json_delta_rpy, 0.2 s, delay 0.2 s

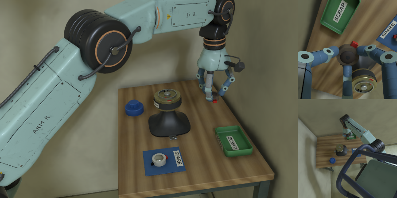R 502 371 174, 1 2 -100, -100 -5 -1, 37, tips 0 -26 146, 23 14 146, -23 14 146. Base. Camera 311 -345 584, -1 87 -50, 100 -4 -8

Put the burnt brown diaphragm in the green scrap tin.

{"arm": {"position": {"x": 16.6, "y": -12.2, "z": -38.2}, "grip": 0.16}}
